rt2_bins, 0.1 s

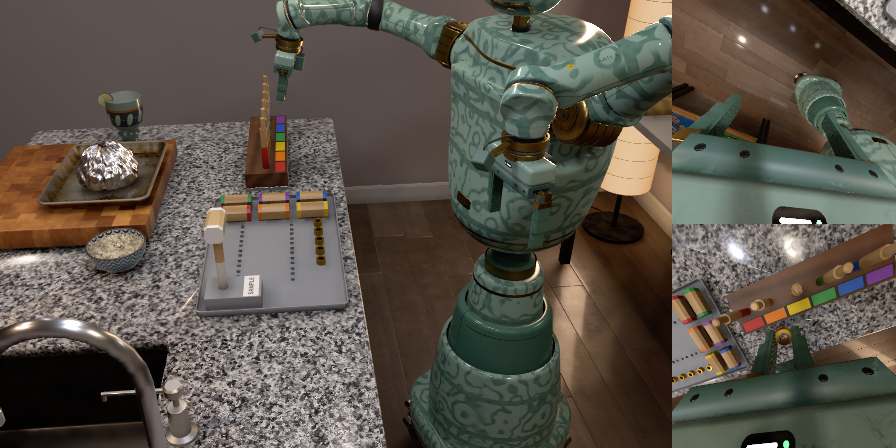R 443 -456 216, 18 -9 -98, -41 -91 1, 20. L 297 402 273, 0 0 -100, 0 -100 0, 110. Base. Camera 870 1189 837, -28 -81 -52, -94 34 -2

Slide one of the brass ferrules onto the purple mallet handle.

0 126 110 130 129 128 126 255 128 128 128 128 128 128 0 128 128 128
